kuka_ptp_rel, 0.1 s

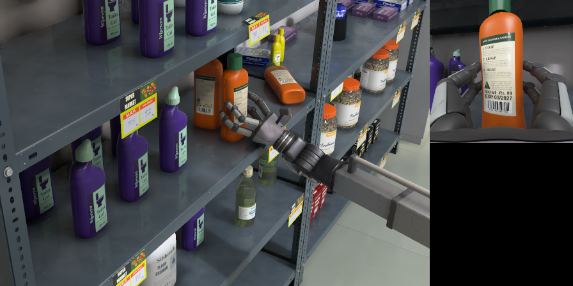R joints 61 134 146 145 -33 -50, 592 -804 900, 69 -57 45, -64 -77 0, 65, tips 19 -40 146, 18 41 146, -18 35 146, -18 -36 146. Torso joints 461. Camera 993 612 1617, -21 -84 -49, -97 23 3

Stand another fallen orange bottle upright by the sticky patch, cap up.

GRIP(50.4)
SET_torso({t1 -1.5})
